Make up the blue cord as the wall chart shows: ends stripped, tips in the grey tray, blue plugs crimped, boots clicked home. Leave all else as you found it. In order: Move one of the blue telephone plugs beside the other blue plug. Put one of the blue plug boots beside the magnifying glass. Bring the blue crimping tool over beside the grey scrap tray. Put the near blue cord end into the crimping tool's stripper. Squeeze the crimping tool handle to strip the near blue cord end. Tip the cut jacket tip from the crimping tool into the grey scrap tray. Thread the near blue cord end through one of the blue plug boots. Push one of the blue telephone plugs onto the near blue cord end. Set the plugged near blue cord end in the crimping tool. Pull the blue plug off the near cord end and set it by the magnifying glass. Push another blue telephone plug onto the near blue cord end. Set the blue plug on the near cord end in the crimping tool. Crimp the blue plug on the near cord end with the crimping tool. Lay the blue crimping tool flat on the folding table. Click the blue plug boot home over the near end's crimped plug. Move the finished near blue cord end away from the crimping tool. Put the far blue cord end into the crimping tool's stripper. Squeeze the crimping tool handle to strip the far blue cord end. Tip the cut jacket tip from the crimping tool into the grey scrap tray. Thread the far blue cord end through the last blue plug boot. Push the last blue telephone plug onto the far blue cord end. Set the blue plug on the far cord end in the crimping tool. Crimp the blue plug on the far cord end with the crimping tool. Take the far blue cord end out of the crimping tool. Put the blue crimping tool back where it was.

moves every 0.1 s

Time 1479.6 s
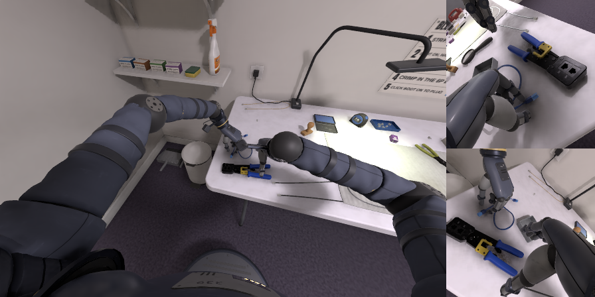C549 R535613339500600500510500600096t515488623i521606624m504606625r488606622l472603603e608582287 L510637372497600493407500536009t515470624i515436626m507456574r490460566l479461559e452553330 E509549

Rt500510501i500491501m500488500r500490500l500493504 L500497500
Rt500509501i500487501m500487500r500489500 L500493500
Rt500507500i500494500m500495500r500490500l500493503 L500488500e494495501
Rt499505500i500496500m500496500r500496500l500498501 L500483500e490493501
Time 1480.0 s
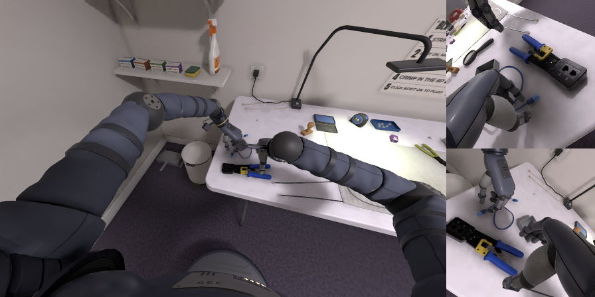C549 R535612339500600500510500600081t516498624i521594625m504594625r488594622l472595607e608582287 L510634372497600493407500536009t515470624i515436626m507456574r490460566l479461559e451551330 E509549

Rt500508501i500497500r500498500l500498501 L494472498503500500500e475480500
Rt500502500i500499500m500499500 L488459493508500499500e458466499
R498502500i500499500m500499500 L478456488510500497500e443462492
R496504501 L470459484511500497500e442464487
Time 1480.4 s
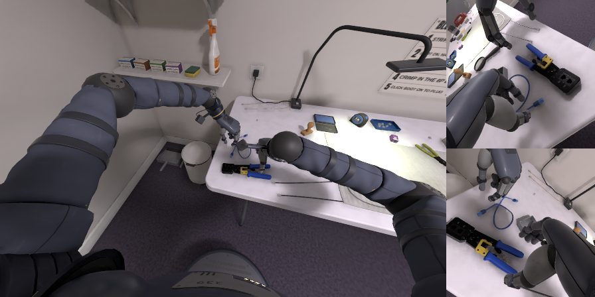C549 R535613339500600500510500600074t515502624i521592625m504592625r488593622l472593608e607582287 L505619370499600503407498536009t515470624i515436626m507456574r490460566l479461559e434539329 E509549

R492508503 L464466482511500497500
R489512505 L461471480511500497500
R487515506 L458475478510500497500e443481471
R484516507500501500500 L457478477510501498500e442492467
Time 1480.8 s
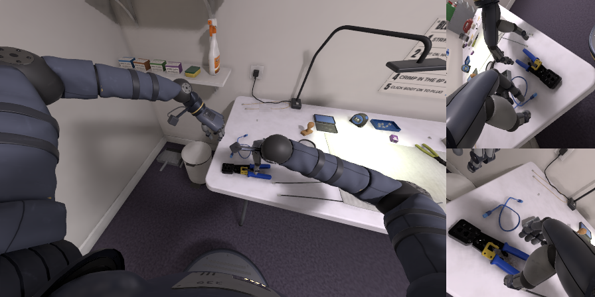C549 R531618341500600499510501600075t515502624i521592625m504592625r488593622l472593608e603585289 L488606362504598520406496535009t515470624i515436626m507456574r490460566l479461559e409527318 E509549

R484516507 L456480477510501498500e442502463
R486515506 L456482478510500497500e444511459
R489511505 L469488484507500498500e462511469
R493507503 L487496493e485506487
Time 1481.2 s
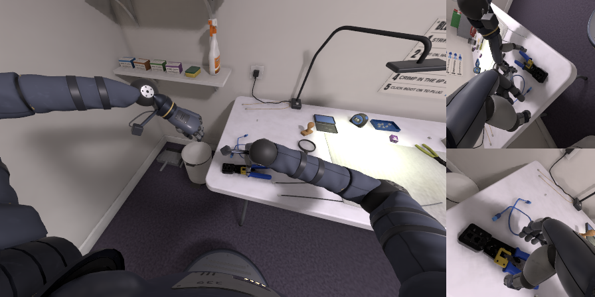C549 R525624344500600499510501599075t515502624i521592625m504592625r488593622l472593608e598588292 L472598354508593535406495535009t515470624i515436626m507456574r490460566l479461559e387530302 E509549

R498505502 Le498502499
R500503501
hold
hold
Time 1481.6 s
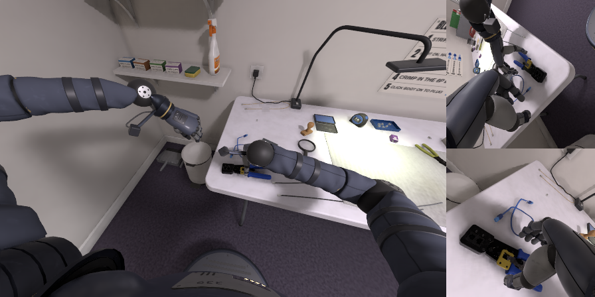C549 R524625344500600499511501599075t515502624i521592625m504592625r488593622l472593608e597589292 L471598354507594534407494535009t515470624i515436626m507456574r490460566l479461559e386530302 E509549

R499499500
L500500500
hold
R501500501
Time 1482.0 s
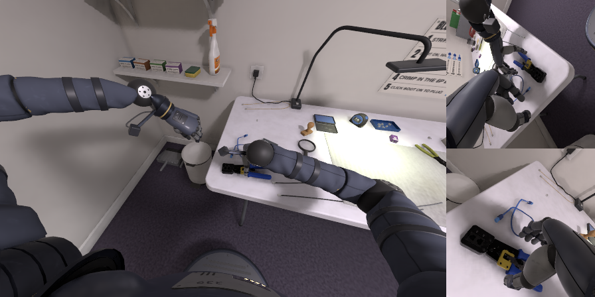C549 R524625344500600500510501599075t515502624i521592625m504592625r488593622l472593608e597589292 L471598354507594534407494535009t515470624i515436626m507456574r490460566l479461559e386530302 E509549

hold
L501500500
L501500500
hold
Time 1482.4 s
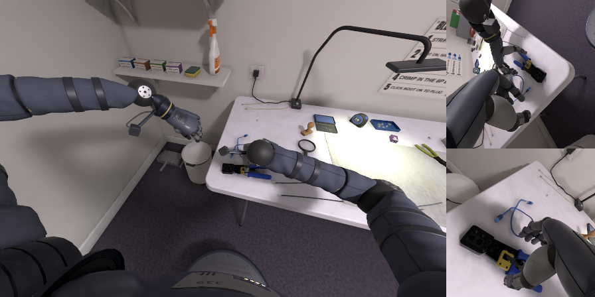C549 R524625344500600500510500599075t515502624i521592625m504592625r488593622l472593608e597589292 L471598354507594534407494535009t515470624i515436626m507456574r490460566l479461559e386530302 E509549

R500500499
R500500497 B502500499
R500500495 B504500499
R499500493 B507500500
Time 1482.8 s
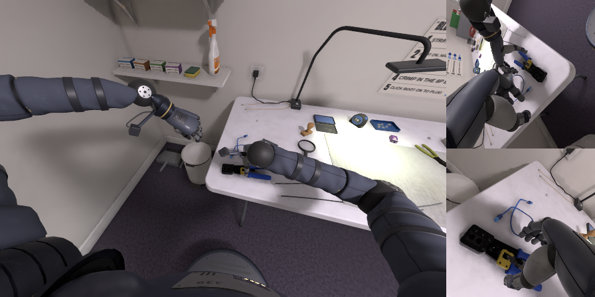C549 R524625343500600500510500599075t515502624i521592625m504592625r488593622l472593608e597589291 L471598354507594534407494535009t515470624i515436626m507456574r490460566l479461559e386530302 E509549

R498500491 B510500500
R498500489 L499500500 B512500500
R498501487 B513500500
R498501485 L500500500 B514500500
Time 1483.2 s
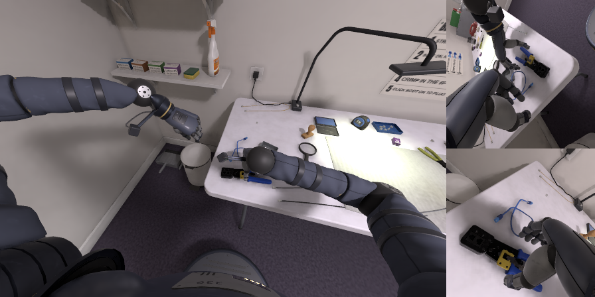C549 R523625338500600500511500599075t515502624i521592625m504592625r488593622l472593608e597590290 L471598354507594534407494535009t515470624i515436626m507456574r490460566l479461559e386530301 E509549

R498500484 B515500500
R498500485 B515500500
R498500487 B514500500
R498500487e500500500 B513500500
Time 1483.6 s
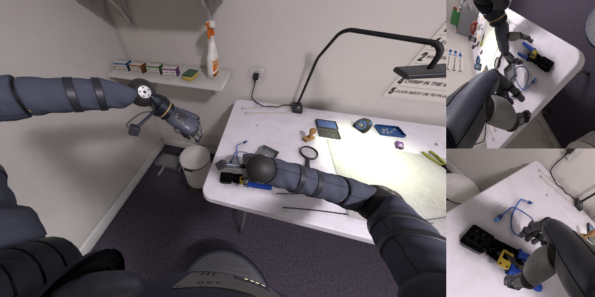C549 R522625331500600500511500599075t515502624i521592625m504592625r488593622l472593608e597592288 L471598354507594534407494535009t515470624i515436626m507456574r490460566l479461559e386530301 E509549

R498500488 B512500500
R498499490 B510500500
R499500492 B507500500
R499500494 B505500500
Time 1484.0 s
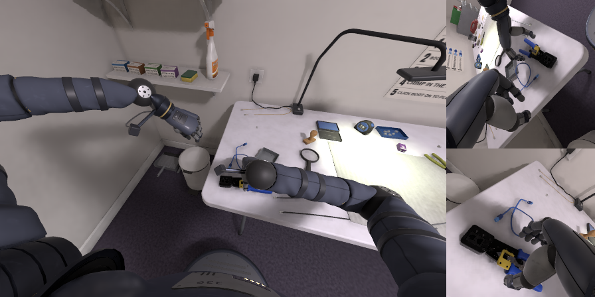C549 R521625327500600500510500599075t515502624i521592625m504592625r488593622l472593608e597592289 L471598354507594534407494535009t515470624i515436626m507456574r490460566l479461559e386530301 E509549

hold
hold
hold
R500505500
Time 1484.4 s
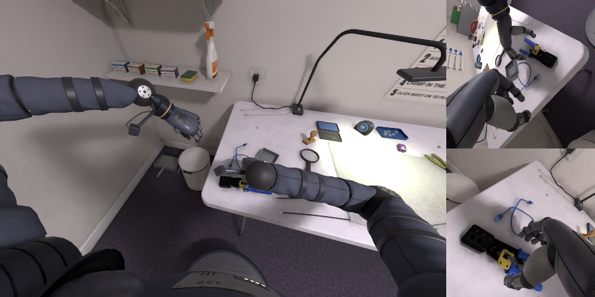C549 R521625327500600500510500599075t515502624i521592625m504592625r488593622l472593608e597592289 L471598354507594534407494535009t515470624i515436626m507456574r490460566l479461559e386530302 E509549

R500511501
R500516501
R500518500
R500517500501500500500
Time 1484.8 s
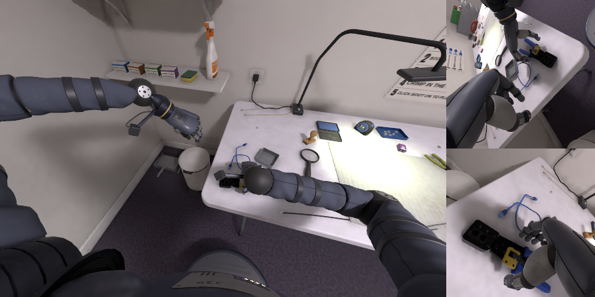C549 R521633327500600499510501599075t515502624i521592625m504592625r488593622l472593608e597595287 L471598354507594534407494535009t515470624i515436626m507456574r490460566l479461559e386530302 E509549

R500513500
R500509500
R500507499
hold
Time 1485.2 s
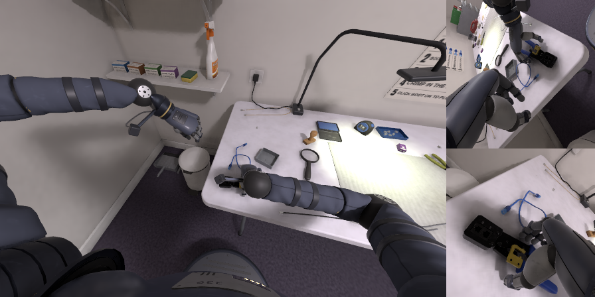C549 R521636327500600500510500599075t515502624i521592625m504592625r488593622l472593608e597597285 L471598354507594534407494535009t515470624i515436626m507456574r490460566l479461559e386530302 E509549

hold
hold
Rt500506500i500495500m500495500r500496500l501495501
hold
Rt500506500i501495500m500495500r500496500l500494501
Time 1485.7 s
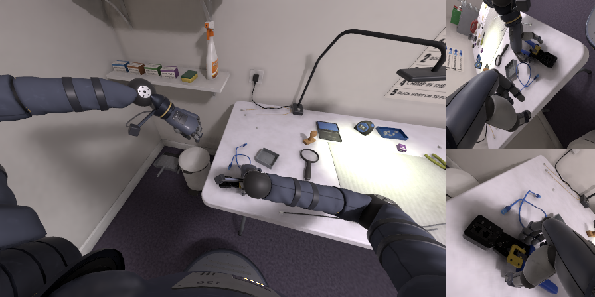C549 R521636327500600500511500599065t515507624i521587625m504587625r488590622l473588609e597597285 L471598354507594534407494535009t515470624i515436626m507456574r490460566l479461559e386530302 E509549

R500500500t500505500i501495500m500495500r500501500l500494500
Rt500505500i500495500m500495500l500495500
Rt500505500i500495500m500495500l500495500
Rt500504500i500495500m500495500l500495500
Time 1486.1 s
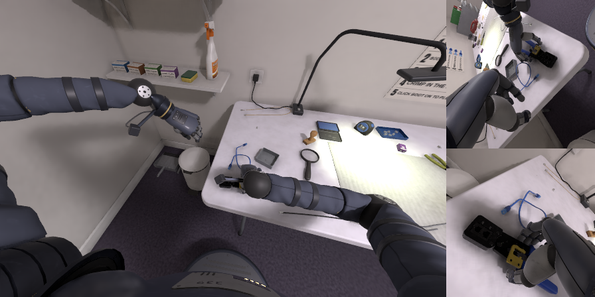C549 R521636327500600500510500599054t515513624i521581625m504582625r488591622l473581609e597597285 L471598354507594534407494535009t515470624i515436626m507456574r490460566l479461559e386530302 E509549

Rt500504500i500495500m500501500l500495500
Rt500504500i500495500m500502500l500495500
Rt500504500i499500500l500495500
Rt500507500i500496500m500497500r500499500l499500500
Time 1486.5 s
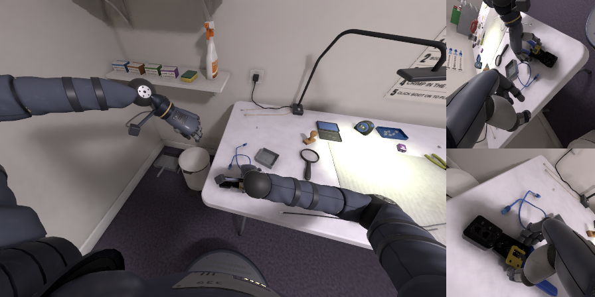C549 R521636327500600500510500599050t515515624i521579625m504583625r488591622l473574609e598597285 L471598354507594534407494535009t515470624i515436626m507456574r490460566l479461559e386530302 E509549

Rt501522496i500487498m500492499r500497500l500502500
Rt503536490i500479496m500488498r500495500
Rt504537488i499477495m500489498r500495500
Rt504536487i499474493m500486497r500495500l500498500
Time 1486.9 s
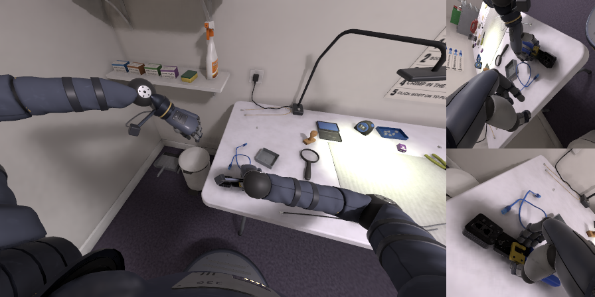C549 R521636327500600500510500599034t515527623i521576625m504577625r488586622l472577609e597597285 L471598354507594534407494535009t515470624i515436626m507456574r490460566l479461559e386530302 E509549

Ri499472492m500485496r500495500l500494500
Rr500495500
Rr500494499
hold
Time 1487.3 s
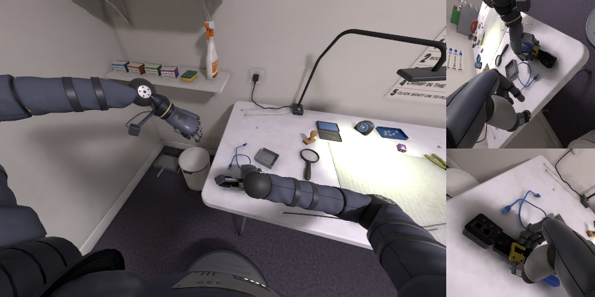C549 R521637327500600500510500599033t515526623i521574625m504575625r488582621l472571609e597597285 L471598354507594534407494535009t515470624i515436626m507456574r490460566l479461559e386530302 E509549

Rt504533487m501487497r500495500
hold
hold
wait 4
R499499499
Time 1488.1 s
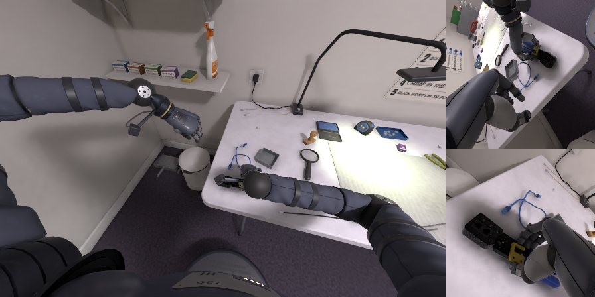C549 R521636327500600500510500599033t516526624i521574625m504575625r488581622l472571609e597597285 L471598354507594534407494535009t515470624i515436626m507456574r490460566l479461559e386530302 E509549

hold
hold
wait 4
R500495500
R500490500
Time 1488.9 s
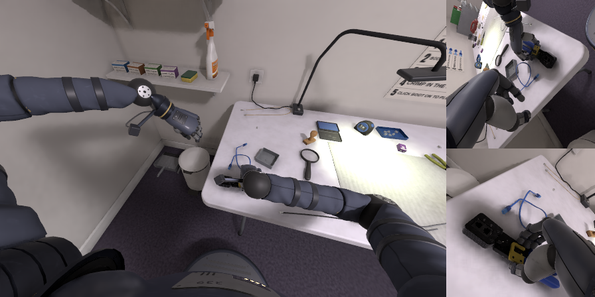C549 R521636327500600500510500599033t516525624i521574625m504574625r488580622l472571609e597597285 L471598354507594534407494535009t515470624i515436626m507456574r490460566l479461559e386530302 E509549

R500483500e500492507
R500479500e499489509
R500474500
R502473500
